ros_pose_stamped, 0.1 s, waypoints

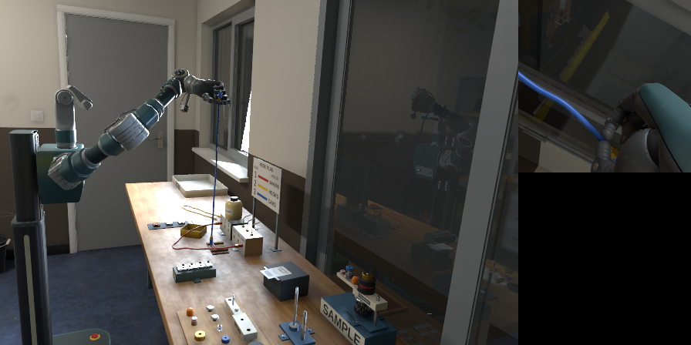R 575 -389 618, -1 -96 -27, 100 1 -5, 0, tips 18 37 107, 19 53 108, 7 45 63, -10 43 56, -22 42 51. Base. Camera 169 -1677 653, 40 90 -20, 92 -39 5
pose: {position: {x: 0.5746, y: -0.3891, z: 0.6177}, orientation: {x: 0.551, y: 0.575, z: -0.440, w: 0.416}}
gripper: {position: 0.0000}
thumb: {thumb_x: 0.0177, thumb_y: 0.0368, thumb_z: 0.1067}
index: {index_x: 0.0189, index_y: 0.0527, index_z: 0.1083}
middle: {middle_x: 0.0066, middle_y: 0.0449, middle_z: 0.0628}
ring: {ring_x: -0.0100, ring_y: 0.0434, ring_z: 0.0556}
little: {little_x: -0.0222, little_y: 0.0419, little_z: 0.0508}
base: {forward: 0.0000, left: 0.0000, turn_left: 0.000}

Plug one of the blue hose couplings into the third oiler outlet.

pose: {position: {x: 0.5746, y: -0.3894, z: 0.6177}, orientation: {x: 0.551, y: 0.575, z: -0.440, w: 0.416}}
thumb: {thumb_x: 0.0178, thumb_y: 0.0443, thumb_z: 0.1026}
index: {index_x: 0.0201, index_y: 0.0456, index_z: 0.1042}
middle: {middle_x: 0.0066, middle_y: 0.0448, middle_z: 0.0645}
ring: {ring_x: -0.0101, ring_y: 0.0437, ring_z: 0.0553}
little: {little_x: -0.0219, little_y: 0.0419, little_z: 0.0508}
base: {forward: 0.0001, left: -0.0005, turn_left: 0.000}
